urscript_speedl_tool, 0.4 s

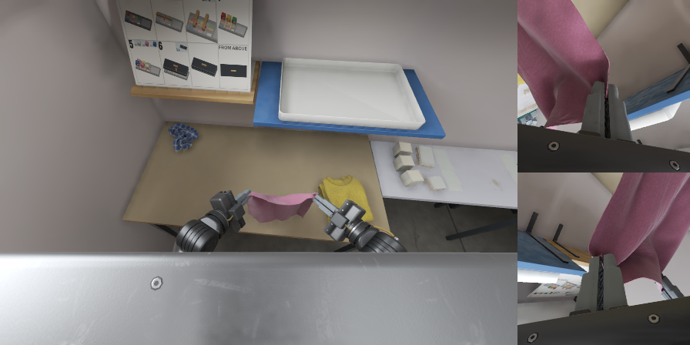R 184 571 232, -55 31 77, -50 61 -61, 3. L -36 569 249, 51 44 74, -34 -69 64, 2. Base. Head 0 60. Camera 1620, 0 87 50, 100 0 0

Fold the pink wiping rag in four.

speedl(in_tool([0.000, 0.000, 0.000, 0.00, 0.00, 0.00]), a=5) # right
rq_move(243) # right
speedl(in_tool([0.017, 0.008, -0.011, 0.00, 0.01, 0.01]), a=5) # left
rq_move(255) # left
set_base([0.000, 0.000, 0.000])
set_head([0.00, 0.00])
